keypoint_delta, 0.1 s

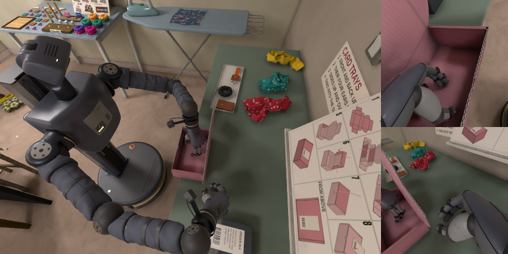R 30 654 170, -25 77 58, 94 4 34, 8, tips 15 35 124, 23 58 125, 6 59 125, -10 40 66, -21 39 60. L -46 780 402, -28 96 6, -55 -21 81, 49, tips 15 -15 124, 24 -79 126, 7 -80 125, -10 -40 66, -21 -39 60. Base. Camera 1605, -5 83 56, 100 6 0

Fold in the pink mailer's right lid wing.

R488506520514494516506494508t500500500i500501500m500500500r500500500l500500500 L502512498490493513499502498t500500500m500482504r500500500l501500499 B500500500
